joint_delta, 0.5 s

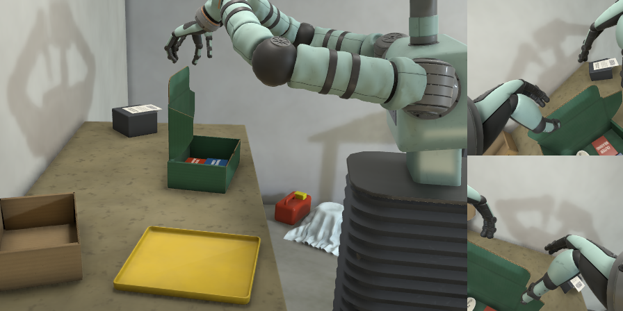R joints 86 54 -44 93 87 -88 94, 634 -120 321, 18 39 -90, 98 -11 15, 81, tips 12 -10 103, 18 87 105, 3 89 105. L joints 99 38 -54 81 88 -95 96, 626 4 317, 11 -24 -96, -99 0 -11, 36, tips 13 -15 105, 18 -64 105, 3 -64 105. Torso joints 220. Base. Camera 307 1300 537, 13 -93 -34, -99 -15 4

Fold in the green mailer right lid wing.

R323561621469518731362500t500500500i500501500m500500500 L561344425329441467466499t500501500i500500500m500500500 B500500500
